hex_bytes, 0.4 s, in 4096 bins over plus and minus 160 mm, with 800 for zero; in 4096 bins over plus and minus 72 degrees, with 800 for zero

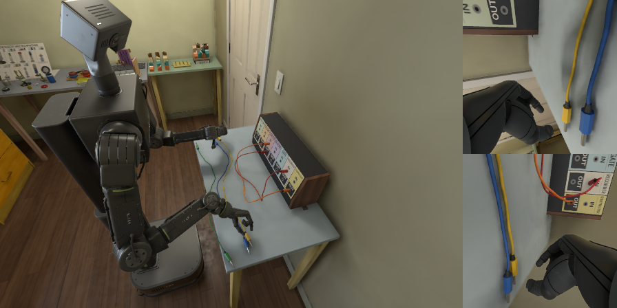R 71 798 402, 41 64 -65, 85 0 53, 14, tips 13 21 104, 13 58 105, 5 36 62, -8 34 55, -18 33 50. L -67 797 1041, -31 64 70, -91 0 -41, 14, tips 13 -21 105, 13 -58 105, 5 -37 62, -8 -34 55, -18 -33 50. Base. Camera 851, 1 68 73, 100 -1 0

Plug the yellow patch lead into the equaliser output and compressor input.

81F8288127F08017F2C748027D980080582680180080080080080080080080080082B7FA828800800800D44800800800800800800800800800800800800800800800800800800
